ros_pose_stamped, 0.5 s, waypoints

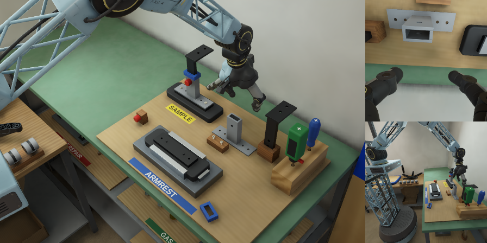R 893 -36 973, 22 4 -98, -15 99 0, 78, tips 0 -52 176, 30 122 159, 0 49 178, -30 122 159. Camera 185 -782 1872, 38 61 -70, 81 -58 -6
pose: {position: {x: 0.8934, y: -0.0363, z: 0.9728}, orientation: {x: -0.075, y: 0.991, z: 0.010, w: 0.111}}
gripper: {position: 0.0782}
thumb: {thumb_x: 0.0000, thumb_y: -0.0521, thumb_z: 0.1760}
index: {index_x: 0.0303, index_y: 0.1221, index_z: 0.1593}
middle: {middle_x: 0.0000, middle_y: 0.0494, middle_z: 0.1783}
ring: {ring_x: -0.0303, ring_y: 0.1221, ring_z: 0.1593}

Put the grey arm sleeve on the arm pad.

pose: {position: {x: 0.8187, y: -0.0632, z: 0.9747}, orientation: {x: -0.063, y: 0.992, z: 0.010, w: 0.111}}
gripper: {position: 0.0787}
thumb: {thumb_x: 0.0000, thumb_y: -0.0526, thumb_z: 0.1761}
index: {index_x: 0.0303, index_y: 0.1257, index_z: 0.1559}
middle: {middle_x: 0.0000, middle_y: 0.0501, middle_z: 0.1785}
ring: {ring_x: -0.0303, ring_y: 0.1257, ring_z: 0.1559}
